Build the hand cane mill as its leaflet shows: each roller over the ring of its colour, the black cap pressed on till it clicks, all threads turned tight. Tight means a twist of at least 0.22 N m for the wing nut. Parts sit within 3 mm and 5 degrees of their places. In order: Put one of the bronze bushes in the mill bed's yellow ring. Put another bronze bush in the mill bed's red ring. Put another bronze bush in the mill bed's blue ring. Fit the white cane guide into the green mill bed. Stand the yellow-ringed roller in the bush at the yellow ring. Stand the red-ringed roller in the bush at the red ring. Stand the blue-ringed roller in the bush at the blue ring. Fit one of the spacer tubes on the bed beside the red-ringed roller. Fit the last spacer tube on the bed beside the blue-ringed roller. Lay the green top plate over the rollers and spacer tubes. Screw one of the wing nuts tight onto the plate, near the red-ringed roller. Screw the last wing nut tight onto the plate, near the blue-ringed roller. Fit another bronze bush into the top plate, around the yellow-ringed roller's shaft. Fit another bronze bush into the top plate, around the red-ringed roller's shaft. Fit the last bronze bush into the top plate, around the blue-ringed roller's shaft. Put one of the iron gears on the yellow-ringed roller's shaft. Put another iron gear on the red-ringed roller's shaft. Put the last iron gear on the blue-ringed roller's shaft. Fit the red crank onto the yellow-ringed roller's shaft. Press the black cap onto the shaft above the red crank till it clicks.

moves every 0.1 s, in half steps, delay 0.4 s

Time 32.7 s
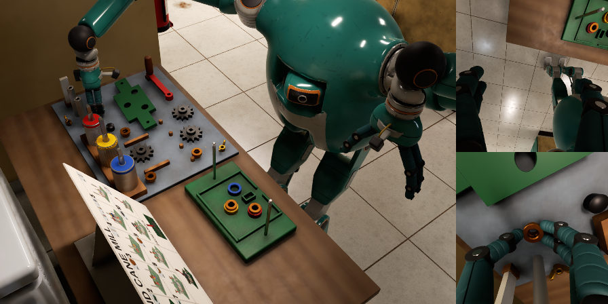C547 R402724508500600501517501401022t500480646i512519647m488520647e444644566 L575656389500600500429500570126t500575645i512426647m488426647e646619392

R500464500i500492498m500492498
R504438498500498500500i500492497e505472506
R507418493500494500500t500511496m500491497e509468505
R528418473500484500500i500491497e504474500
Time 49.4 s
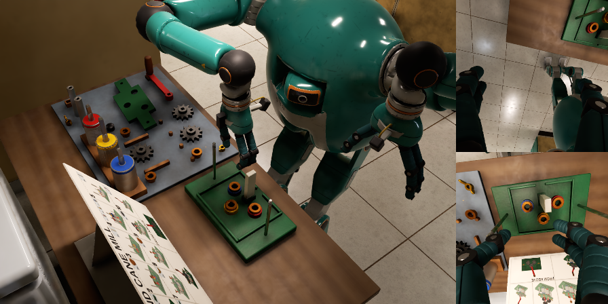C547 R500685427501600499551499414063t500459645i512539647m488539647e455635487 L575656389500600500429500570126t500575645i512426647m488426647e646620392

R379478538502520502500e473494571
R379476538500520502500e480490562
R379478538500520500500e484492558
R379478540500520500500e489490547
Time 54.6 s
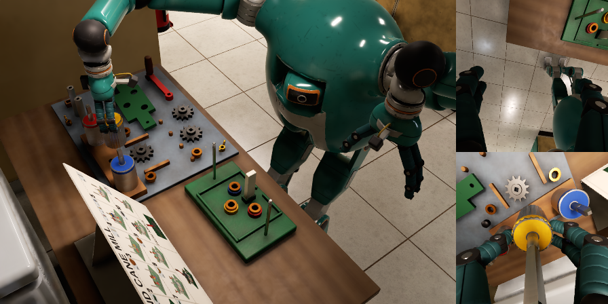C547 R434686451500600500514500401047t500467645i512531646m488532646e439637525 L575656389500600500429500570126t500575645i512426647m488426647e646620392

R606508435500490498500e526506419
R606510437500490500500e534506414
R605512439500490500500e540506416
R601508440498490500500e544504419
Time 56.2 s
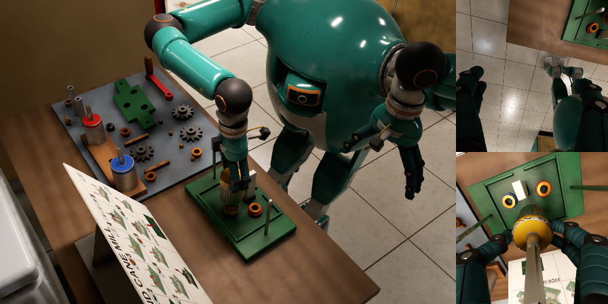C547 R505695414500600500537500407047t500468645i512531646m488532646e463641476 L575656389500600500429500570126t500575645i512426647m488426647e646619392

hold
R500492500
R500494502498502500500
R502498502496502500500
R502500502
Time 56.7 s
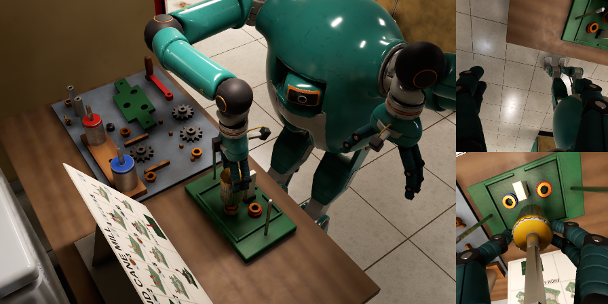C547 R505695414500600500538500407047t500468645i512531646m488532646e463641476 L575656389500600500429500570126t500575645i512426647m488426647e646620392

R500500502
R500500500
R502500500
R502500502
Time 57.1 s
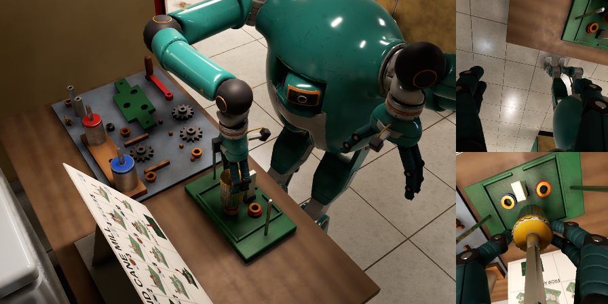C547 R505696414500600499537499407047t500468645i512531646m488532646e463642477 L575656389500600500429500570126t500575645i512426647m488426647e646620392

R502498502
R500498502
R500500500
R500500500
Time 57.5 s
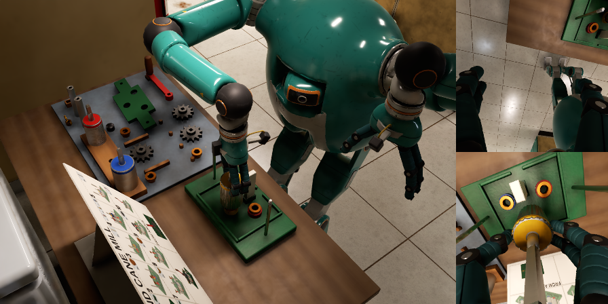C547 R505699414500600499537499407047t500468645i512531646m488532646e463643477 L575656389500600500429500570126t500575645i512426647m488426647e646620392

R500500502
R502500502
R500498502
hold
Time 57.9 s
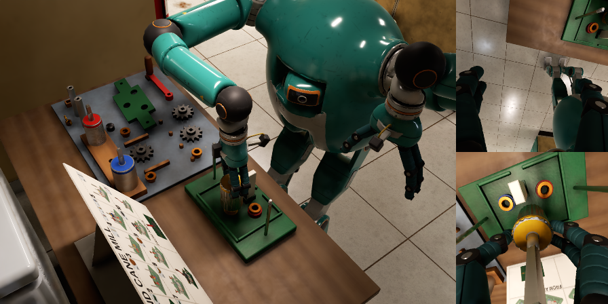C547 R505701414500600499537499407047t500468645i512531646m488532646e463644477 L575656389500600500429500570126t500575645i512426647m488426647e646620392

hold
hold
R502500500t500518495i500486497m500486497
R502498500t500499500i500499500m500499500e502490500
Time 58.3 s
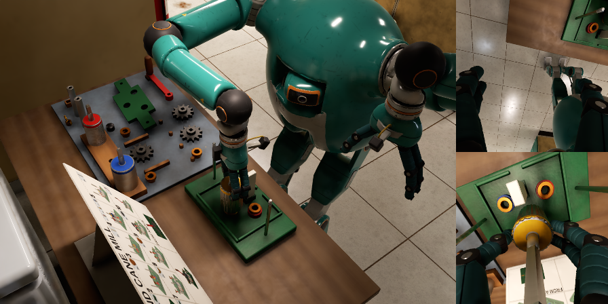C547 R505702414500600499537499407046t500468645i512531646m488532646e462645477 L575656389500600500429500570126t500575645i512426647m488426647e646620392

R500496502t500499500i500501500m500501500e502490498
R500496502t500498500i500503500m500503500
R500496502t500497500i500504500m500504500
R500492500t500493500i500508500m500508500
R500482500t500493500
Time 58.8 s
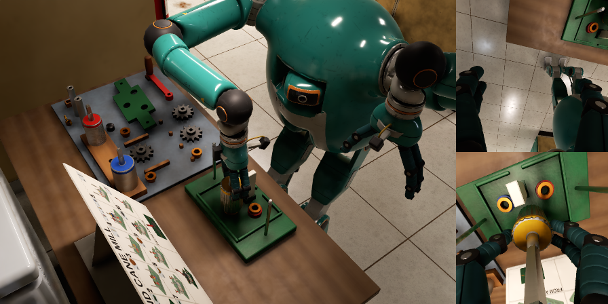C547 R505702414500600498537498407050t500465645i512532647m488533647e463644477 L575656389500600500429500570126t500575645i512426647m488426647e646619392

R496466500t500496500i500505500m500505500
R476448496500506500500
R449442493502514500500
R421452510502520500500
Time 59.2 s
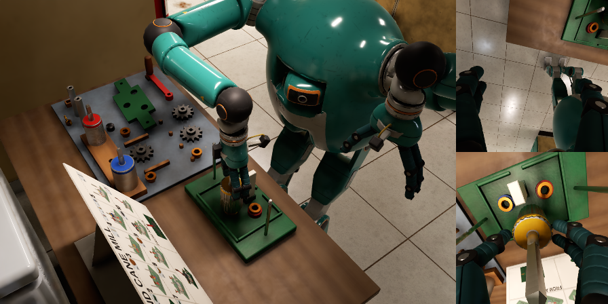C547 R505701414500600498537499407060t500461645i512538647m488538647e462643477 L575656389500600500429500570126t500575645i512426647m488426647e646620392

R399470534500522500500
R393488557500522500500e440492580
R399502572500522502500e441496590
R406510582502524502500e445502596
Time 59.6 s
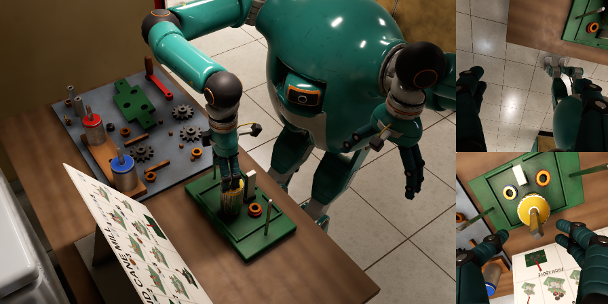C547 R495689414500600499528499404065t500458645i512541647m488541647e460638481 L575656389500600500429500570126t500575645i512426647m488426647e646620392

R408512583502524500500e453504597
R406514582500522500500e461506598
R405516580500522500500e469506597
R405518578502522500500e479504589
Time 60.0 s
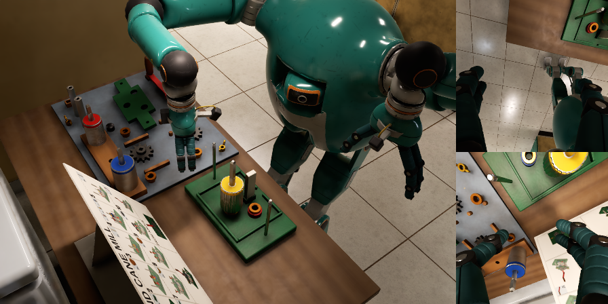C547 R475688427499600499514499401065t500458645i512541647m488541647e450637494 L575656389500600500429500570126t500575645i512426647m488426647e646620392

R403518576502524500500e484506586
R399518572502524500500e492500577
R396520568502522500500
R396516563500522500500
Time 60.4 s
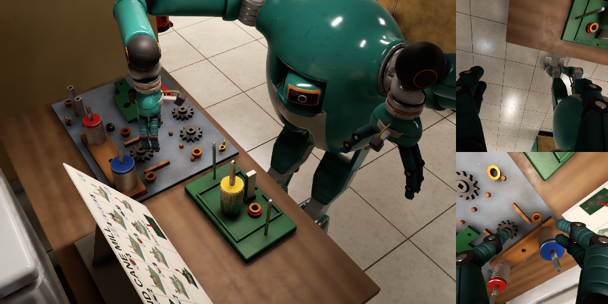C547 R452692447500600499494499400065t500458645i512541647m488541647e440638521 L575656389500600500429500570126t500575645i512426647m488426647e646619392

R397518556500522500500
R406514547500520502500
R421512536500516502500
R440510524500512500500
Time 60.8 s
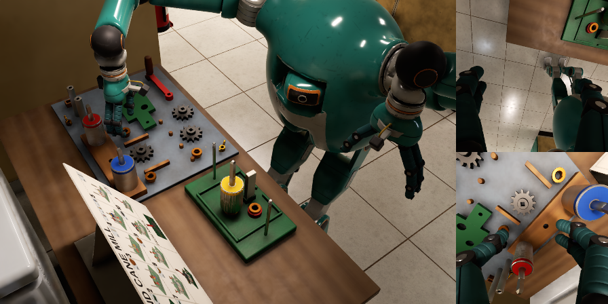C547 R429696462501600500476500403065t500458645i512541647m488541647e438639537 L575656389500600500429500570126t500575645i512426647m488426647e646619392

R457508516500508500500
R479504508500504502500
hold
R500500500
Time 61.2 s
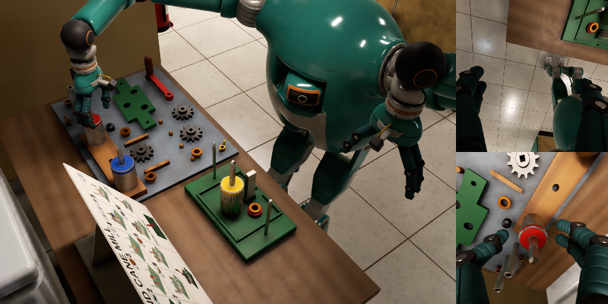C547 R413699470500600500465500406065t500458645i512541647m488541647e438641541 L575656389500600500429500570126t500575645i512426647m488426647e646619392

hold
R500502498t500501501
R500512498502500500500t500505500i500497500m500497500
R500522498t500501500i500498500m500498500
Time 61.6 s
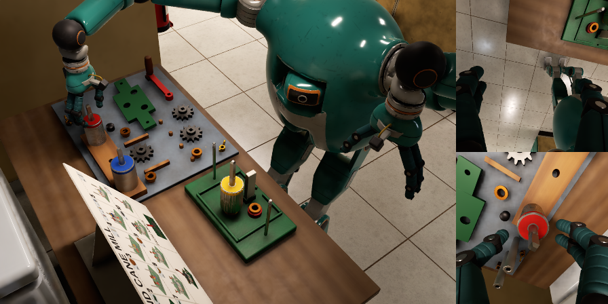C547 R409699472500600500463500407065t500458645i512541647m488541647e438641541 L575656389500600500429500570126t500575645i512426647m488426647e646619392

R500530500t500505500i500495500m500496500
R500532500t500499500i500499500m500499500
R500528500
R500520500i500501500
R500510500i500501500
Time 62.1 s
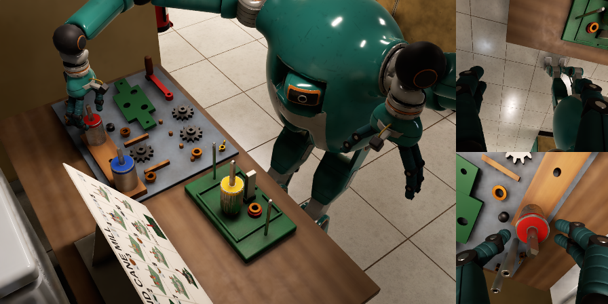C547 R409704472500600501463501407061t500461645i512539647m488539647e438643540 L575656389500600500429500570126t500575645i512426647m488426647e646619392

hold
hold
R500500500t500504500i500496500m500496500
Rt500505500i500495500m500495500
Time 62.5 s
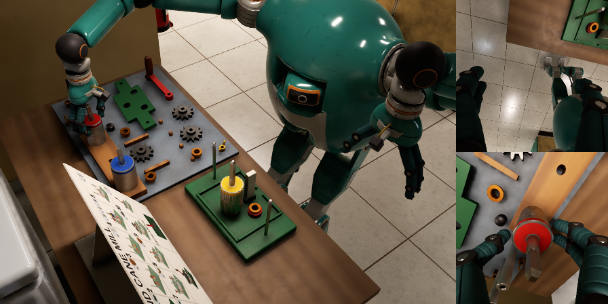C547 R409708472500600501463501407060t500461645i512538647m488539647e438645540 L575656389500600500429500570126t500575645i512426647m488426647e646619392

Rt500505500i500495500m500495500
Rt500505500i500495500m500495500
Rt500505500i500495500m500495500
Rt500505500i500495500m500495500
Rt500499500i500495500m500494500
Rt500506499i500495499m500495499
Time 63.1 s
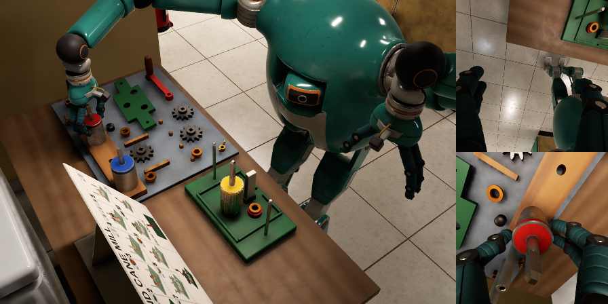C547 R409708472500600501463501407052t500465645i512534647m488534647e438645540 L575656389500600500429500570126t500575645i512426647m488426647e646619392

Rt500520494i500486496m500486496
Rt500532488i500477493m500477493
Rt500534487i500475492m500475492
Rt500534486i500474491m500474491
hold
R500494500t500533487
R500488500i500474492e500488498
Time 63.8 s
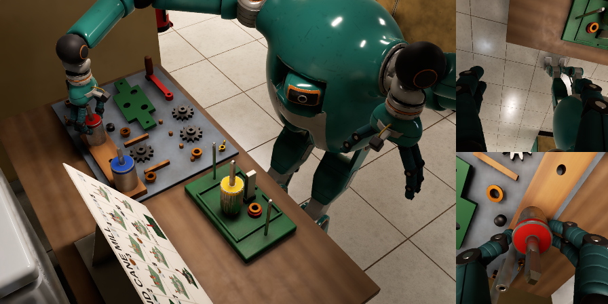C547 R409709472500600501463501407043t500470645i512530646m488530647e438645540 L575656389500600500429500570126t500575645i512426647m488426647e646619392

R500476498
R500460500
R502440500
R506430497
R523418488
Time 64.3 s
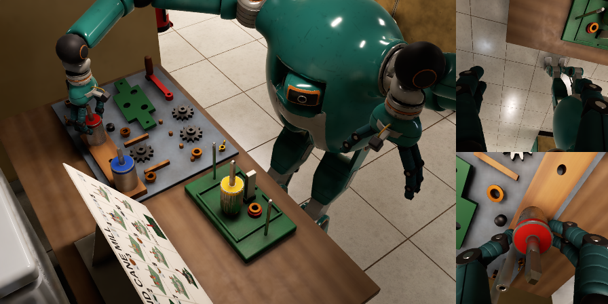C547 R409708472500600501463501407043t500470645i512530646m488529647e438644540 L575656389500600500429500570126t500575645i512426647m488426647e646620392

R544418476
R571426465
R592436457e504474476
R604440454500498500500e505470469
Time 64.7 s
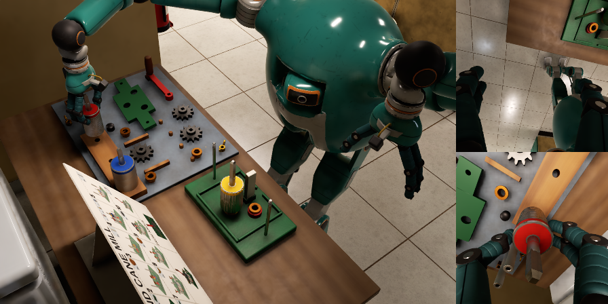C547 R410695471500600501463501407043t500470645i512530647m488530647e438639540 L575656389500600500429500570126t500575645i512426647m488426647e646620392

R610444453e504478463
R612446455e506480457
R612450457e509476449
R614448457e512474443
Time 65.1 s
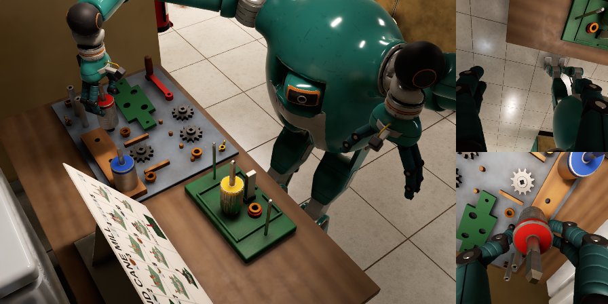C547 R429682462500600501463501407043t500470645i512530647m488530647e439634535 L575656389500600500429500570126t500575645i512426647m488426647e646620392

R616456456e516476436
R618460456500498500500e521474430
R618462456e527474425
R618470456e532478420
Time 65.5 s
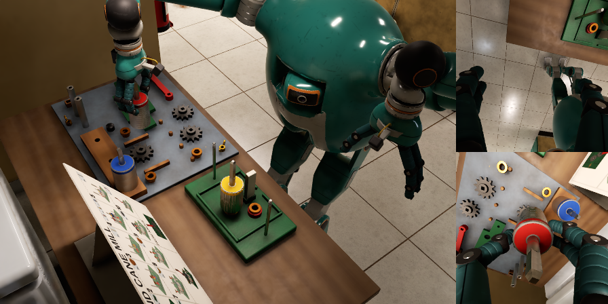C547 R453672452500600501463500407043t500470645i512530647m488530647e441629524 L575656389500600500429500570126t500575645i512426647m488426647e646619392

R618472452e542472417
R617482446500498498500e550476415
R615492442e556484414
R608506435e564490413
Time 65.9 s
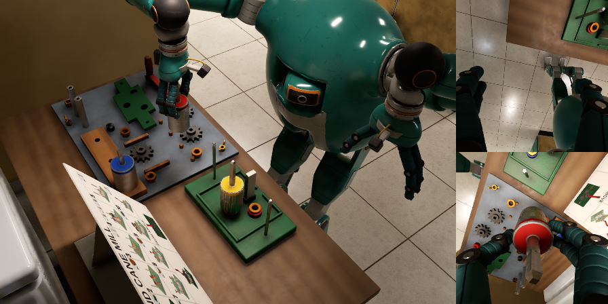C547 R479666442499600501464501407043t500470645i512530647m488530647e447624507 L575656389500600500429500570126t500575645i512426647m488426647e646620392

R599522428e566504417
R585538425e567520421
R569552427e562526434
R545570445e542534454
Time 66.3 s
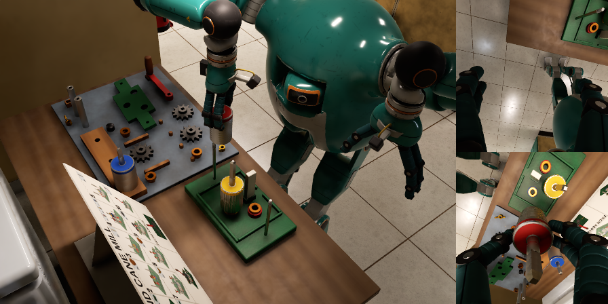C547 R504666429500600501465501406043t500470645i512530647m488530647e459621487 L575656389500600500429500570126t500575645i512426647m488426647e646620392

R523576466e519542472
R504572483e501540488
R498562496e494532497
R498544502e492524501
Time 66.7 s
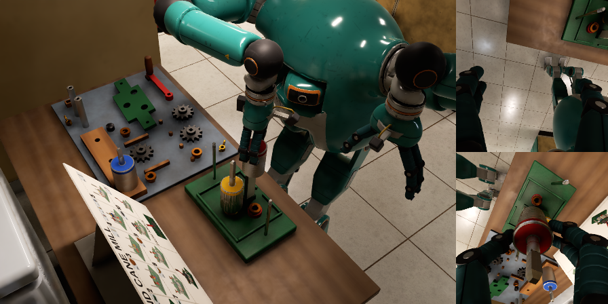C547 R520679414499600501465501406043t500470645i512530647m488530647e473627471 L575657389500600500429500570126t500575645i512426647m488426647e646619392

R500530502e496514500
R500512500e498508500
Re498498502
hold
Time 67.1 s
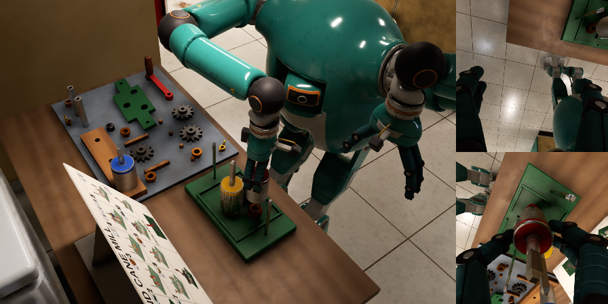C547 R520694412500600501465501406043t500470645i512530647m488530647e473635469 L575656389500600500429500570126t500575645i512426647m488426647e646620392

hold
hold
hold
hold
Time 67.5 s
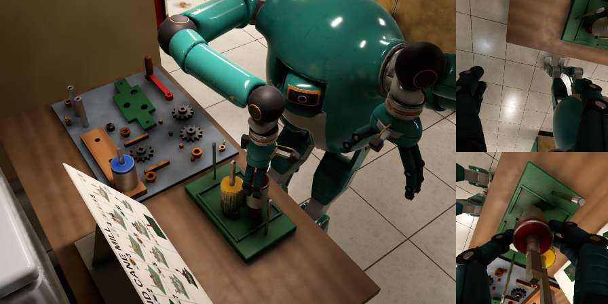C547 R520697412500600501465500406043t500470645i512530647m488530647e472637469 L575656389500600500429500570126t500575645i512426647m488426647e646620392

R500490502
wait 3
R500492500498500498500
R500496502
R500500502498500498500
R500502502
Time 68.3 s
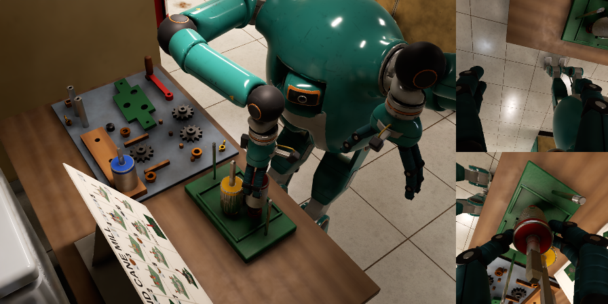C547 R520697412500600501465500406043t500470645i512530647m488530647e472637469 L575656389500600500429500570126t500575645i512426647m488426647e646620392

R500502500498502500500
R500500500
R500500500
R502502502
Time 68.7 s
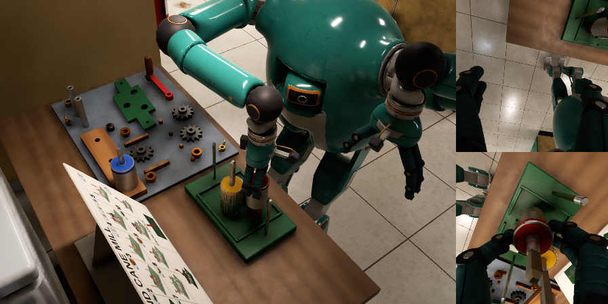C547 R520698412501600499465500406043t500470645i512530647m488530647e471638470 L575656389500600500429500570126t500575645i512426647m488426647e646620392

R502502502
R500500502
R500500500
R500502500
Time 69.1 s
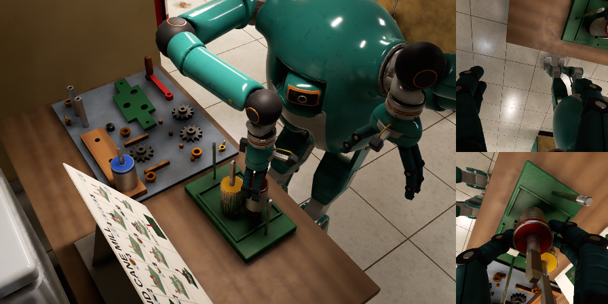C547 R520701412501600499464499407043t500470645i512530647m488530647e471639470 L575656389500600500429500570126t500575645i512426647m488426647e646620392

R502502500
R502502502
R500500502
hold
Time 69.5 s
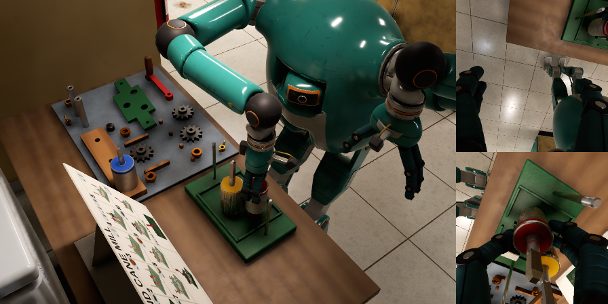C547 R520703412501600499464499407043t500470645i512530647m488530647e471640470 L575656389500600500429500570126t500575645i512426647m488426647e646620392

hold
R500500500t500517495i500486496m500486496
Rt500499500i500499500m500499500
R500496502t500499500i500501500m500501500
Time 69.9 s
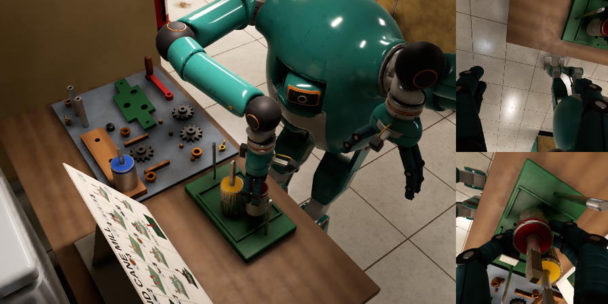C547 R520704412501600499464499407043t500470645i512530647m488530647e471641470 L575656389500600500429500570126t500575645i512426647m488426647e646620392

Rt500498500i500503500m500503500
R500496502t500497500i500503500m500503500
R500494502t500493500i500508500m500508500
R500480500t500489500i500511500m500511500
R500460500500496500500i500509500m500509500e502472502
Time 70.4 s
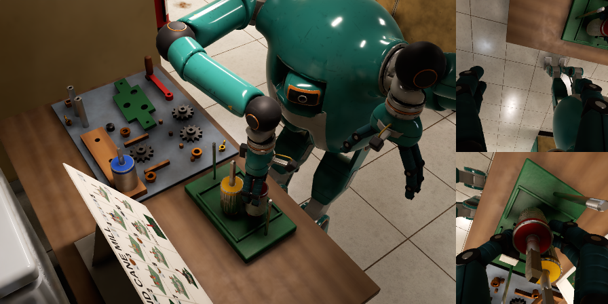C547 R520704412501600498464499407047t500467645i512532647m488531647e471641470 L575656389500600500429500570126t500575645i512426647m488426647e646620392

R496436500500482500500t500495500
R488420503500466500500
R466412505500450500500
R442412506500438502500
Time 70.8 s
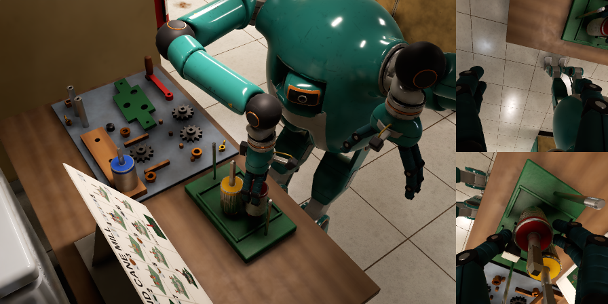C547 R520701412501600499465499406064t500459645i512540647m488540647e471638470 L575656389500600500429500570126t500575645i512426647m488426647e646620392

R416430508500434502500
R398454508500432502500e462486540
R388476507502432500500e460498542
R386490507500432500500e462508538
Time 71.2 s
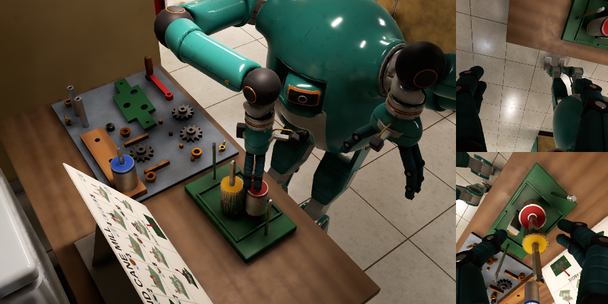C547 R517686413501600499488499401069t500456645i512543647m488543647e470632472 L575656389500600500429500570126t500575645i512426647m488426647e646620392

R384506507500430502500e463518536
R384512509500430502500e467518535
R387520511500430502500e471516533
R389526513498430502500
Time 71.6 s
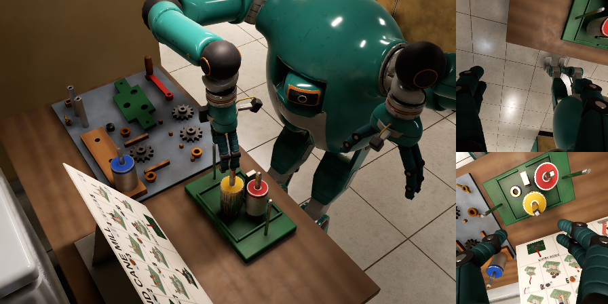C547 R496674414502600500538499407069t500456645i512543647m488543647e462629480 L575656389500600500429500570126t500575645i512426647m488426647e646619392

R391536519498432502500
R396540524498432502500
R403548534498432502500
R414552541498434502500
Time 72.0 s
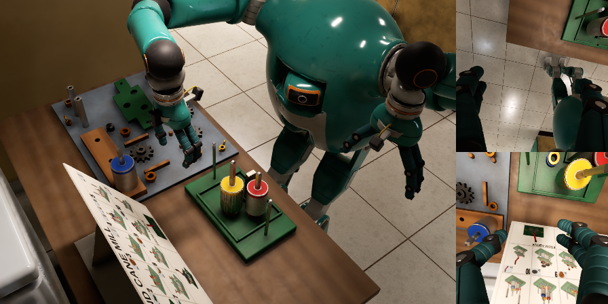C547 R471677417501600501579499439069t500456645i512543647m488543647e455632488 L575656389500600500429500570126t500575645i512426647m488426647e646620392

R434552543498440502500
R456550543500450502500e478518546
R475544533500462502500
R490534521500474502500
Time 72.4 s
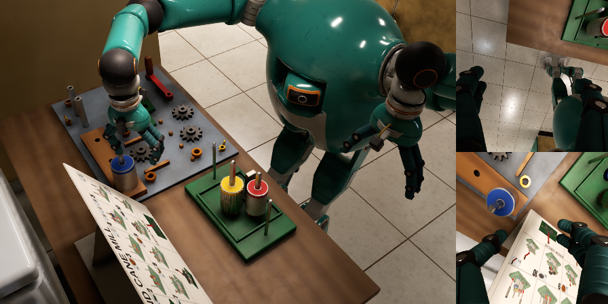C547 R448686422501600500599499486069t500456645i512543647m488543647e448639496 L575656389500600500429500570126t500575645i512426647m488426647e646620392

R499520510500486500500
R500506504
hold
R500500500
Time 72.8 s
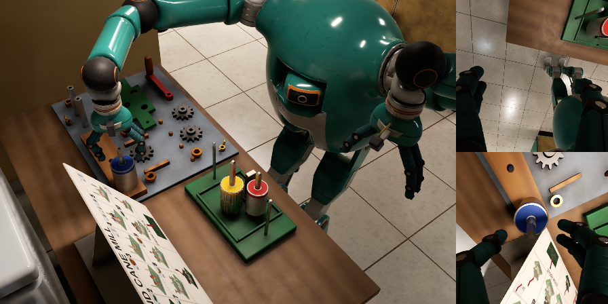C547 R437697431500600500597500524069t500456645i512543647m488543647e444644505 L575656389500600500429500570126t500575645i512426647m488426647e646620392

hold
hold
hold
R500500498
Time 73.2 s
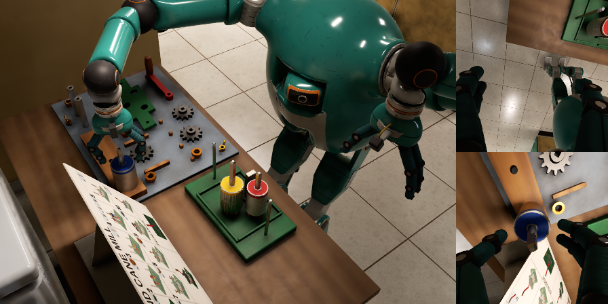C547 R437699432500600500596500530069t500456645i512543647m488543647e443645507 L575656389500600500429500570126t500575645i512426647m488426647e646620392

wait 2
R500500500
hold
R500506500
R500518500
R500528500500498502500
R500534500
R500532500500500500500
